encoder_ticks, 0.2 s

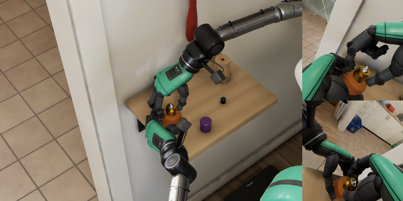R joints 94 42 -88 105 80 -53 10, 500 -32 81, 2 3 -100, 57 82 3, 34, tips 15 22 125, 24 71 126, 6 71 125, -10 40 66, -22 39 59. L joints 49 47 -70 115 -2 -28 135, 504 -39 40, 19 -89 -40, -98 -20 -2, 44, tips 15 -13 124, 21 -71 125, 5 -73 126, -12 -73 121, -27 -84 109. Torso joints 230. Camera -20 659 1083, 43 -51 -74, -80 -59 -6
3114,2523,1049,3246,2960,1447,2165,34,15,22,125,24,71,126,6,71,125,-10,40,66,-22,39,59,2606,2582,1254,3354,2025,1732,3588,44,15,-13,124,21,-71,125,5,-73,126,-12,-73,121,-27,-84,109,230

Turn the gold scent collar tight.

3081,2495,1095,3144,3175,1406,1781,32,15,23,125,24,71,126,6,71,125,-10,40,66,-21,39,59,2602,2579,1254,3350,2027,1733,3592,29,16,-43,117,20,-55,120,5,-63,123,-12,-68,120,-33,-82,110,230
